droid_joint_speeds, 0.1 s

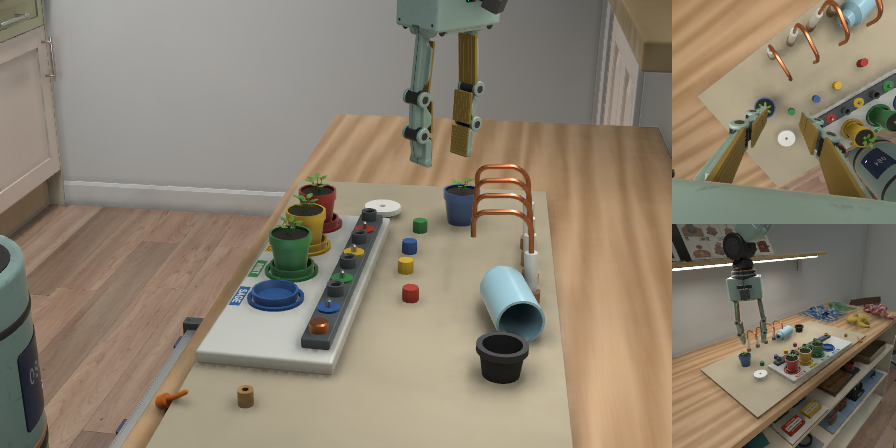R joints -2 25 107 -1 48 64, 720 23 1001, -2 -1 -100, -88 -48 2, 66. Torso joints 31. Base. Camera 348 -1257 1412, 16 91 -37, 98 -17 -1

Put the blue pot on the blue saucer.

[-0.08, 0.16, -0.18, 0.00, 0.02, 0.08, 0.63, 0.000, 0.000, 0.000, 0.00]
